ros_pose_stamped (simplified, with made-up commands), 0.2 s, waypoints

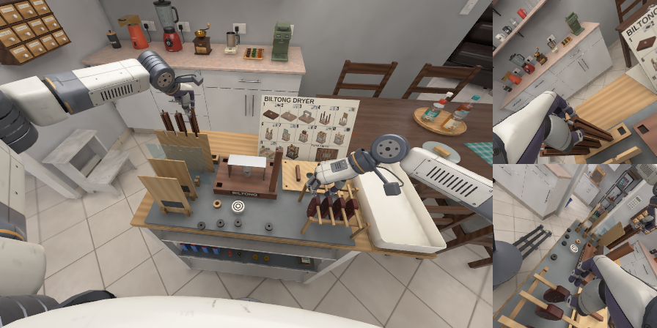R 459 -195 184, 0 0 -100, 0 100 0, 22, tips 15 28 124, 24 65 125, 6 65 125, -10 40 66, -22 39 60. L 703 282 284, 0 -1 -100, -100 -1 0, 7, tips 15 -30 124, 17 -61 125, 6 -44 67, -10 -40 59, -21 -40 53. Base. Head 6 50. Camera 128 9 689, 64 7 -76, 11 -99 0
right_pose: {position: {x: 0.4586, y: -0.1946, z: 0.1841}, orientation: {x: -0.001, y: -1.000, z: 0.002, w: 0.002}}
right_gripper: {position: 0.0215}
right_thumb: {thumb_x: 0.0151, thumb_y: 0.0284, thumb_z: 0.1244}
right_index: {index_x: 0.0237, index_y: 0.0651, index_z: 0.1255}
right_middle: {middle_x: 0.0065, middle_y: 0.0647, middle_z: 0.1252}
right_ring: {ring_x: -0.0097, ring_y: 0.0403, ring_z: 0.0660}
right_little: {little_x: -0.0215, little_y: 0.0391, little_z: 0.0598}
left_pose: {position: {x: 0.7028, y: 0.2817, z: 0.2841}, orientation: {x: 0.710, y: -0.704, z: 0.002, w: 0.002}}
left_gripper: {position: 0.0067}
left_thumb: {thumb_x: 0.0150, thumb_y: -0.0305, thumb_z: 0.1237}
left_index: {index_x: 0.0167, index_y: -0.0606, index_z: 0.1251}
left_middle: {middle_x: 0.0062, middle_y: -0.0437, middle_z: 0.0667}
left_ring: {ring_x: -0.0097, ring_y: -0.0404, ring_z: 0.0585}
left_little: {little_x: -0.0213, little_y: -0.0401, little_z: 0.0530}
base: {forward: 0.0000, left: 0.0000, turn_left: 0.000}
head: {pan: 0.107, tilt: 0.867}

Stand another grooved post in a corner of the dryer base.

right_pose: {position: {x: 0.4582, y: -0.1948, z: 0.1842}, orientation: {x: -0.001, y: -1.000, z: 0.002, w: 0.001}}
right_thumb: {thumb_x: 0.0152, thumb_y: 0.0293, thumb_z: 0.1239}
right_index: {index_x: 0.0237, index_y: 0.0645, index_z: 0.1255}
right_middle: {middle_x: 0.0065, middle_y: 0.0648, middle_z: 0.1252}
right_ring: {ring_x: -0.0097, ring_y: 0.0403, ring_z: 0.0661}
right_little: {little_x: -0.0212, little_y: 0.0391, little_z: 0.0591}
left_pose: {position: {x: 0.7019, y: 0.2705, z: 0.3161}, orientation: {x: 0.734, y: -0.679, z: 0.002, w: 0.002}}
left_gripper: {position: 0.0000}
left_thumb: {thumb_x: 0.0190, thumb_y: -0.0579, thumb_z: 0.1132}
left_index: {index_x: 0.0209, index_y: -0.0340, index_z: 0.1131}
left_middle: {middle_x: 0.0062, middle_y: -0.0437, middle_z: 0.0637}
left_ring: {ring_x: -0.0097, ring_y: -0.0412, ring_z: 0.0569}
left_little: {little_x: -0.0213, little_y: -0.0411, little_z: 0.0510}
